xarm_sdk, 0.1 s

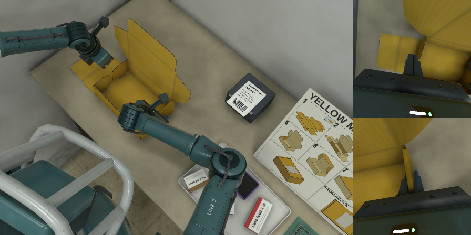R 488 34 27, 53 -19 -83, -28 -96 4, 10. L 552 278 102, 33 -7 -94, -30 -95 -4, 1. Base. Camera 63 -200 1072, 39 17 -91, 46 -89 3
right.set_servo_cartesian([488.2, 33.7, 27.1, 177.1, -34.1, -14.9])
right.set_gripper_position(79)
left.set_servo_cartesian([551.9, 278.2, 102.0, -177.7, -19.3, -18.4])
left.set_gripper_position(6)
base.move(0.0, 0.0, 0.0)

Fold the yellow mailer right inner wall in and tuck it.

right.set_servo_cartesian([490.0, 33.1, 8.0, 175.1, -34.8, -13.7])
right.set_gripper_position(195)
left.set_servo_cartesian([555.5, 302.3, 93.5, -176.6, -9.8, -18.2])
left.set_gripper_position(3)
